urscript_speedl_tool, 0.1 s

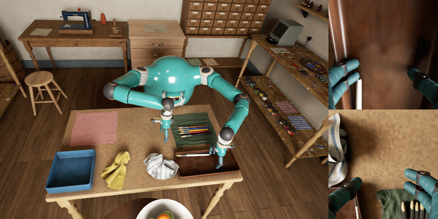R 64 902 727, 1 100 -6, -12 6 99, 68, tips 0 -43 145, 12 42 147, -12 42 147. L 367 975 621, -1 100 -1, 13 0 -99, 78, tips 0 48 145, 12 -47 146, -12 -47 147. Base. Camera 1000, 5 69 72, 100 -7 0

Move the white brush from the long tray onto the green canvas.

speedl(in_tool([0.000, 0.000, 0.000, 0.00, 0.00, 0.00]), a=5) # right
rq_move(117) # right
set_thumb([0.000, 0.000, 0.000]) # right
set_index([0.000, 0.000, 0.000]) # right
set_middle([0.000, 0.000, 0.000]) # right
speedl(in_tool([-0.001, 0.017, -0.007, -0.16, 0.00, 0.01]), a=5) # left
rq_move(95) # left
set_thumb([0.000, 0.000, 0.000]) # left
set_index([0.000, 0.000, 0.000]) # left
set_middle([0.000, 0.000, 0.000]) # left
set_base([0.000, 0.000, 0.00])
